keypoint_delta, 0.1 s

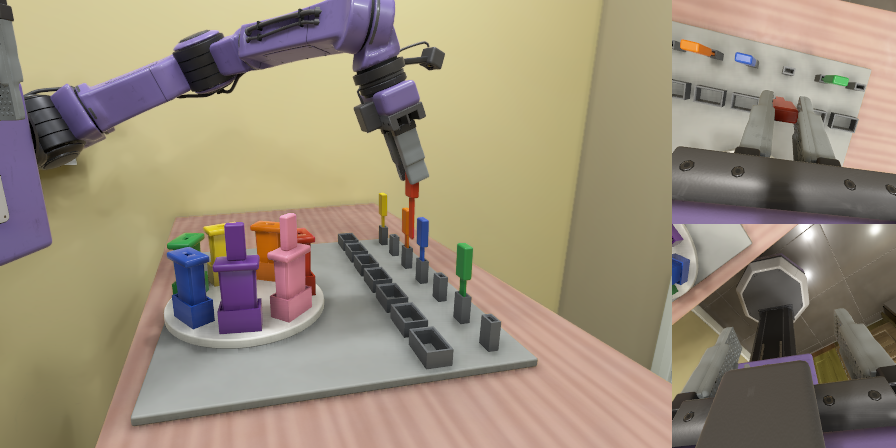R -272 -3 297, 0 100 0, -14 0 -99, 94. L 108 92 605, 36 93 9, 25 0 -97, 23. Base. Camera 1174, 0 27 96, 100 1 0

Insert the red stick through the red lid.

R500500500 L439486502493502513496502491 B500500500
